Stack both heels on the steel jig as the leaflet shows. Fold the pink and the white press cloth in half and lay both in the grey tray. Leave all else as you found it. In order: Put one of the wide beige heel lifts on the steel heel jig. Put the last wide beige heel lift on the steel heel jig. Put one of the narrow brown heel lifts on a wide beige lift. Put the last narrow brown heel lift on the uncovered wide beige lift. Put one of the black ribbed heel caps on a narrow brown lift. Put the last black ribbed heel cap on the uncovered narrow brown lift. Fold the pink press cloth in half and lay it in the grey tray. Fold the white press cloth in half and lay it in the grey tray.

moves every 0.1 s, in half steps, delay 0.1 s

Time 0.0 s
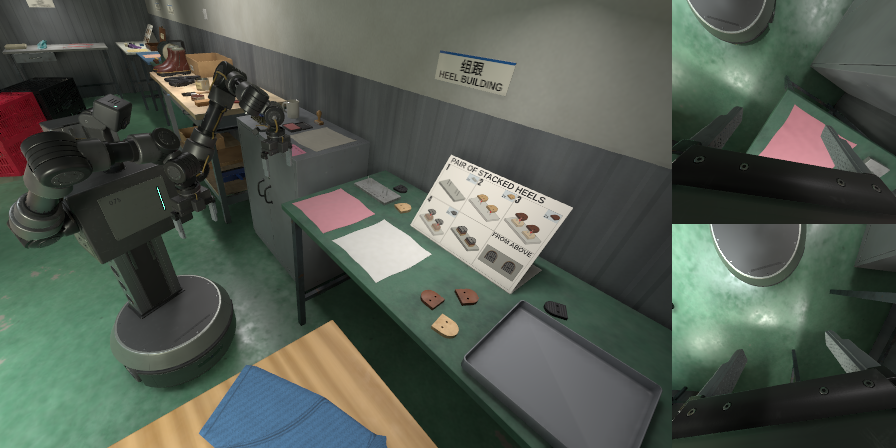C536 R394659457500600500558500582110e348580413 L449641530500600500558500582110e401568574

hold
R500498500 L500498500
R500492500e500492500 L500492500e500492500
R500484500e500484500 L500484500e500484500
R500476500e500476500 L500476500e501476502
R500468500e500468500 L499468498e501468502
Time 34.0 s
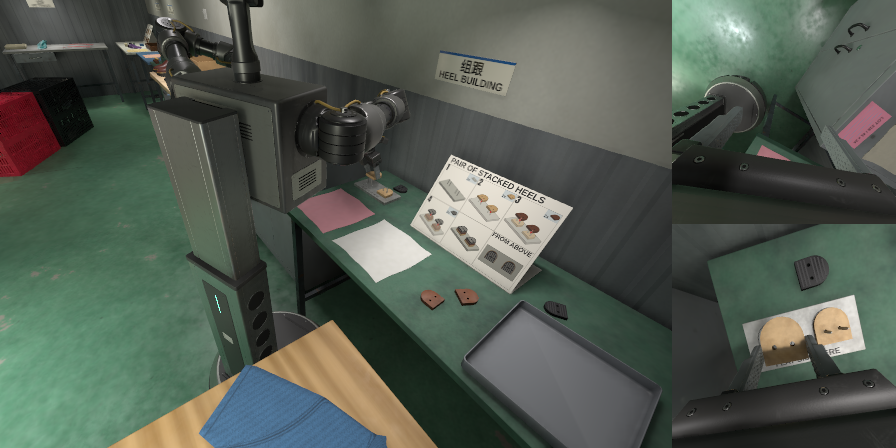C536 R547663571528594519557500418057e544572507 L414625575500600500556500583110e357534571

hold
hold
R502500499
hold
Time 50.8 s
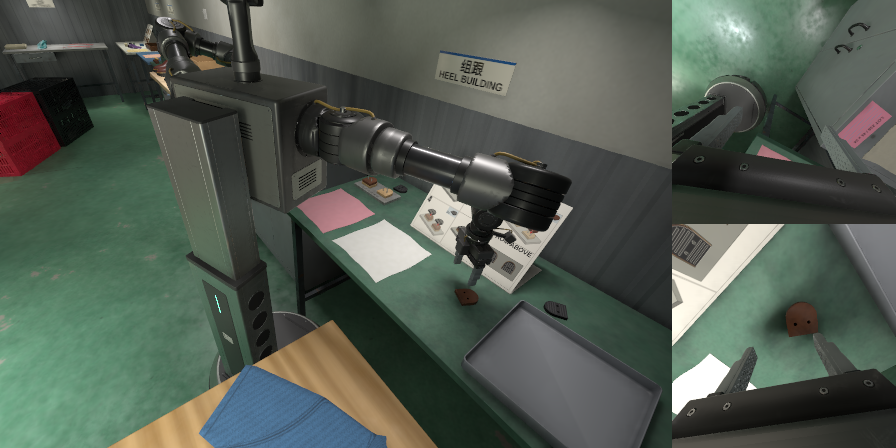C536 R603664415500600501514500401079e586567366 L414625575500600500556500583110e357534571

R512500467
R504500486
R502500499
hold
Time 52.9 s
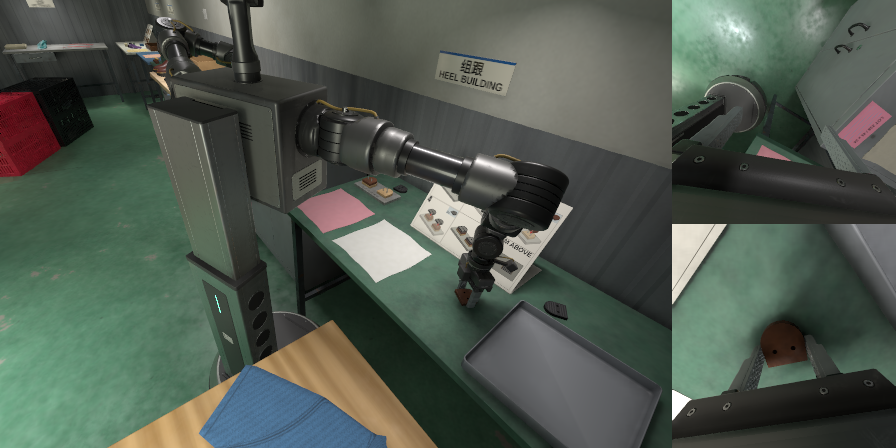C536 R605681409500600500510500400055e588569368 L414625575500600500556500583110e357534571

R500478500
R497454503
R487432516500498500500
R473422533500496500490
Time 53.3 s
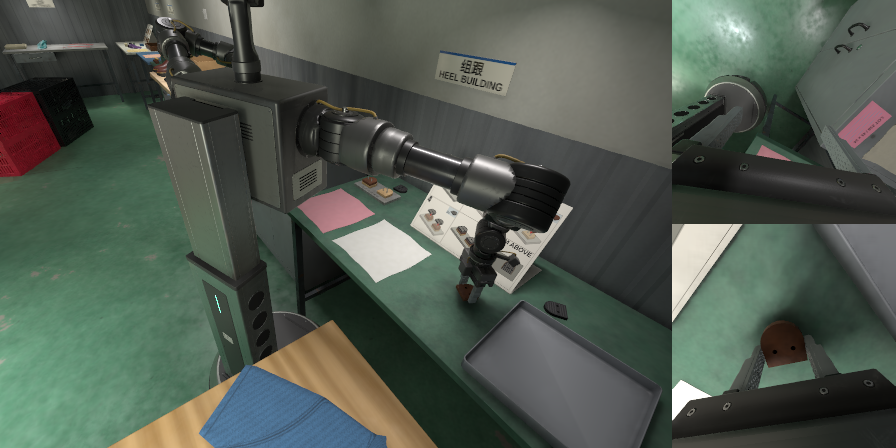C536 R605675410500600500510500400054e586568366 L414625575500600500556500583110e357534571

R453438559500492500500
R436464583498488501500
R426484599498486501500
R425496600498486501500
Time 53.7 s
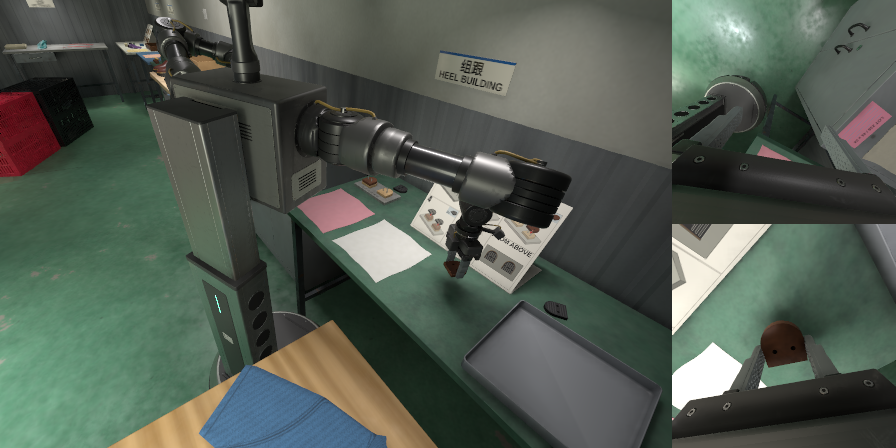C536 R594664424500600500517500401054e588567368 L414625575500600500556500583110e357534571

R425500600500486500500e552504618
R426500602500488500500e548504631
R435500607501488502500e538500645
R441502611501486502500e526502649
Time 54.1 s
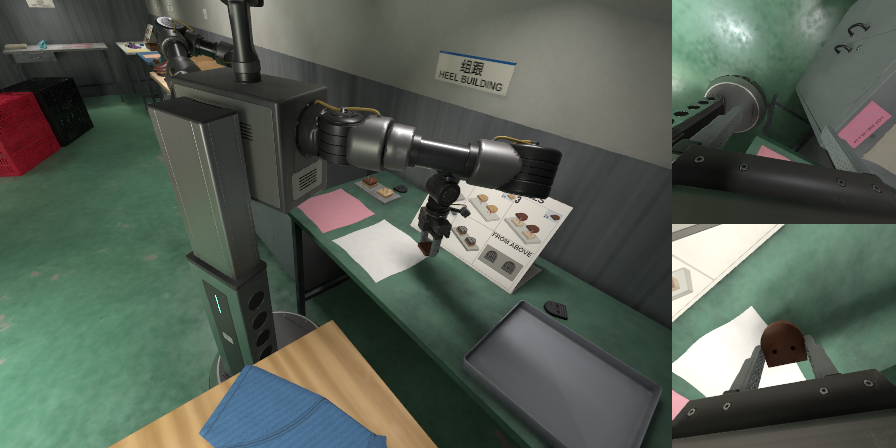C536 R577664448500600500527500404054e601569400 L414625575500600500556500583110e357534571

R452500615500486500500e515504648
R457500618500488500500
R464500620501488502500
R468500622501488502500
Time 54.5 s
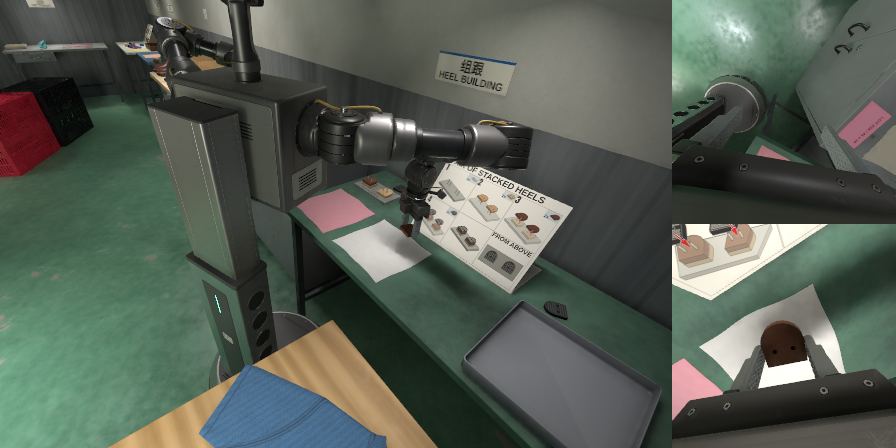C536 R569664470500600499535499406054e603569424 L414625575500600500556500583110e357534571

R472498621500488500500
R473498622502488499500
R479500623502488499500e459494611
R482500623502488499500
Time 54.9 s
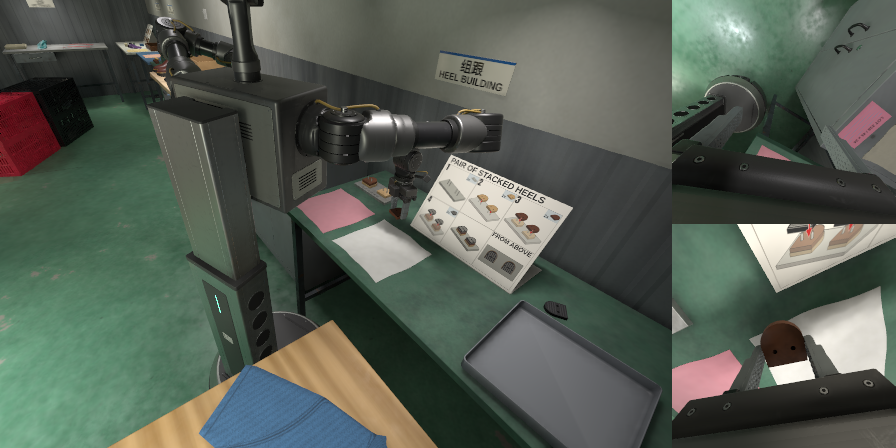C536 R564664496500600499543500410054e598570450 L414625575500600500556500583110e357534571

R485498624502488499500
R486500625500488500500
R489500625501488502500
R491500621503490500500
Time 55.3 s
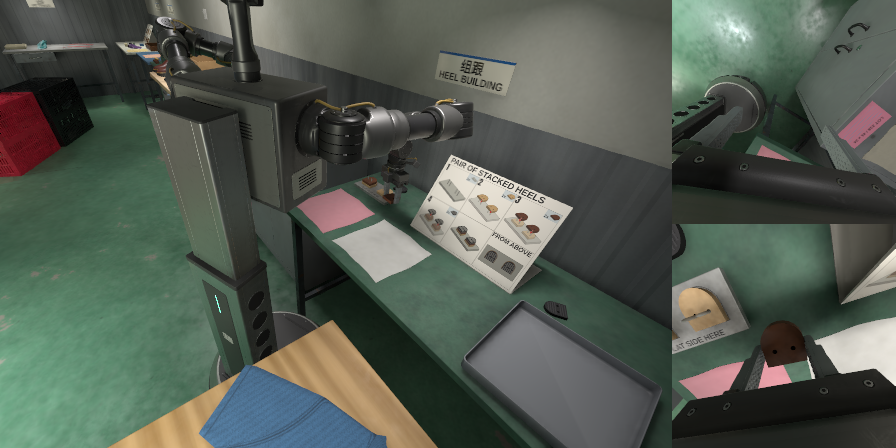C536 R561664523500600499551499414054e587570472 L414625575500600500556500583110e357534571

R492500617502490499500
R495500608502490499500
R496498583502492499500
R498500558
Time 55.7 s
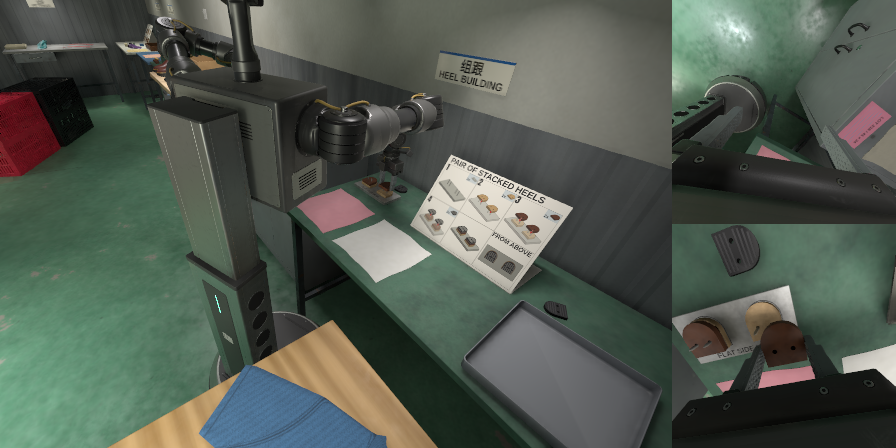C536 R560664548499600499557500418054e568571493 L414625575500600500556500583110e357534571

R501500530502498499500
R503500510
hold
hold
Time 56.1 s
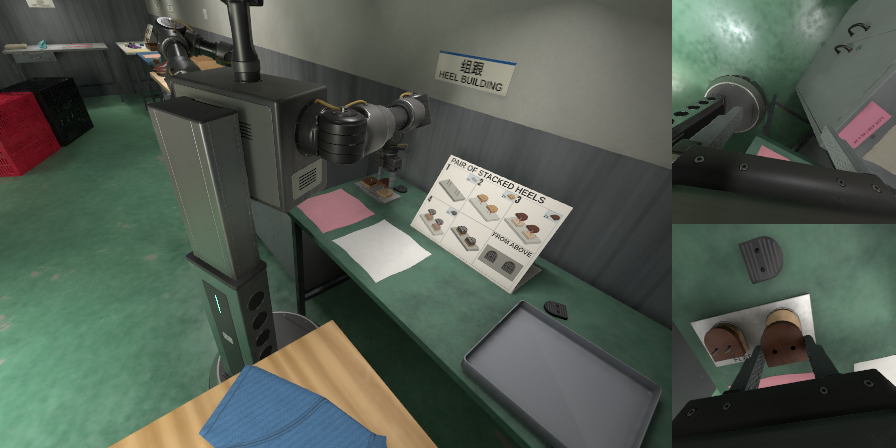C536 R560664552500600500558500419054e564571496 L414625575500600500556500583110e357534571

hold
hold
hold
hold
R503504500
